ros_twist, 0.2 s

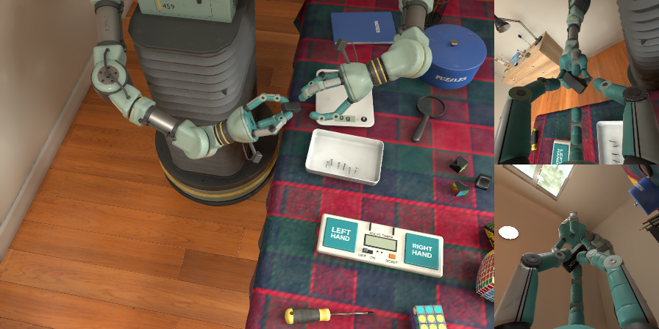R 398 340 214, -32 88 34, -95 -29 -16, 14, tips 0 -18 145, 8 4 143, -16 10 146. L 380 392 239, 28 -86 -43, -96 -24 -15, 57, tips 0 37 147, 32 -19 146, -32 -18 146. Camera 1065 408 1045, -51 -13 -85, -19 98 -4

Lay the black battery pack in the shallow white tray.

right_twist: {linear: {x: 0.000, y: 0.000, z: 0.000}, angular: {x: 0.00, y: 0.00, z: 0.00}}
right_gripper: {position: 0.000}
right_thumb: {thumb_x: 0.000, thumb_y: 0.000, thumb_z: 0.000}
right_index: {index_x: 0.000, index_y: 0.000, index_z: 0.000}
right_middle: {middle_x: 0.000, middle_y: 0.000, middle_z: 0.000}
left_twist: {linear: {x: 0.005, y: -0.002, z: -0.001}, angular: {x: 0.00, y: 0.00, z: 0.00}}
left_gripper: {position: 0.058}
left_thumb: {thumb_x: 0.000, thumb_y: 0.000, thumb_z: 0.000}
left_index: {index_x: 0.000, index_y: 0.000, index_z: 0.000}
left_middle: {middle_x: 0.000, middle_y: 0.000, middle_z: 0.000}
